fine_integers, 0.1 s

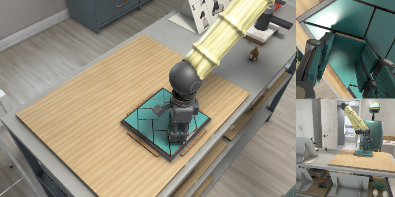R 535 -60 931, 0 0 -100, 72 -69 0, 46. Base. Camera 244 398 1675, 45 -49 -74, -72 -69 2
53537,-6013,93085,-28904,-12296,-8,4552,0,0,0

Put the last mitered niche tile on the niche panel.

53339,-6055,92809,-28906,-12297,-4,3565,14,3,-2
